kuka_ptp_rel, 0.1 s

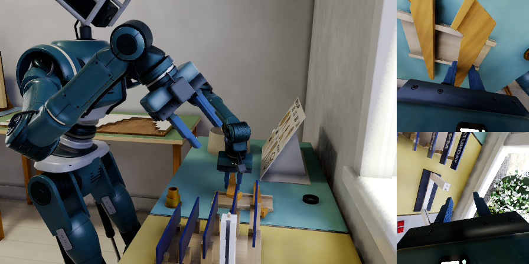R joints 59 53 -16 83 -109 96 -129, 568 -418 375, 55 27 -79, 49 66 57, 48. L joints 73 3 -94 52 -105 91 -27, 519 62 59, -11 25 -96, -98 -21 6, 27. Torso joints 434. Base. Camera 757 -1037 553, -30 92 -27, 95 31 1

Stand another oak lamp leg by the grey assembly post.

L: PTP_REL {A1 0.01, A2 5.34, A3 2.38, A4 7.70, A5 3.18, A6 0.97, A7 1.86}
L: GRIP(0.4)
